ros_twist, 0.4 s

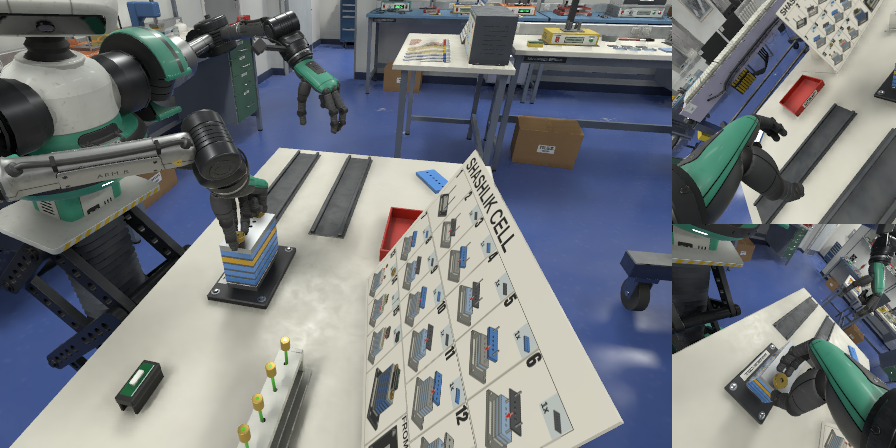R 429 -67 123, 0 -1 -100, -38 93 -1, 28, tips 15 25 125, 24 68 125, 6 68 125, -10 41 58, -22 40 52. L 414 322 183, 1 -1 -100, -98 20 -1, 77, tips 15 -1 124, 24 -93 126, 6 -93 125, -10 -40 66, -21 -39 60. Base. Camera 777 -516 496, -30 78 -54, 93 36 0

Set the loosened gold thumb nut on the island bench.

right_twist: {linear: {x: -0.003, y: 0.002, z: 0.001}, angular: {x: 0.00, y: -0.01, z: -1.84}}
right_gripper: {position: 0.029}
right_thumb: {thumb_x: 0.000, thumb_y: 0.000, thumb_z: 0.000}
right_index: {index_x: 0.000, index_y: 0.003, index_z: 0.000}
right_middle: {middle_x: 0.000, middle_y: 0.000, middle_z: 0.000}
right_ring: {ring_x: 0.000, ring_y: 0.001, ring_z: 0.002}
right_little: {little_x: -0.002, little_y: 0.001, little_z: 0.002}
left_twist: {linear: {x: 0.000, y: 0.000, z: 0.000}, angular: {x: 0.00, y: 0.00, z: 0.00}}
left_gripper: {position: 0.077}
left_thumb: {thumb_x: 0.000, thumb_y: 0.000, thumb_z: 0.000}
left_index: {index_x: 0.000, index_y: 0.000, index_z: 0.000}
left_middle: {middle_x: 0.000, middle_y: 0.000, middle_z: 0.000}
left_ring: {ring_x: 0.000, ring_y: 0.000, ring_z: 0.000}
left_little: {little_x: 0.000, little_y: 0.000, little_z: 0.000}
cmd_vel: {linear: {x: 0.000, y: 0.000}, angular: {z: 0.000}}
